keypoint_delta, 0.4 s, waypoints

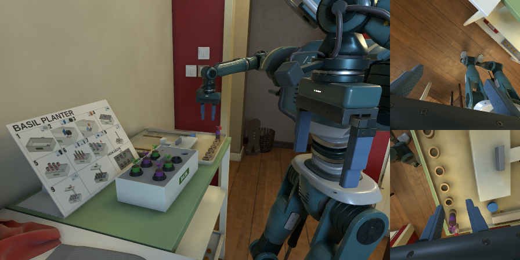R 64 285 1114, 0 100 0, -95 0 30, 39. L 197 154 340, 0 100 1, -12 -1 99, 110. Base. Camera 447, 0 30 95, 100 0 0

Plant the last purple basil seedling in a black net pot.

R552526574500500501500499501 L500500500
